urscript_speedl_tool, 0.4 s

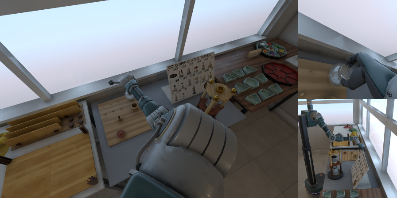R -139 729 633, 1 100 0, -4 0 100, 42, tips 15 17 124, 24 75 125, 6 75 125, -10 40 61, -21 40 56. Base. Head -61 53. Camera 846, 0 80 60, 100 0 0

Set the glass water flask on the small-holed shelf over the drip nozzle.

speedl(in_tool([-0.002, -0.001, -0.047, 0.00, 0.00, 0.00]), a=5)
rq_move(182)
set_thumb([0.002, 0.001, -0.002])
set_index([0.000, 0.000, 0.000])
set_middle([0.000, 0.000, 0.000])
set_ring([0.000, 0.002, -0.009])
set_little([-0.001, -0.001, -0.004])
set_base([0.000, 0.000, 0.000])
set_head([0.00, 0.00])
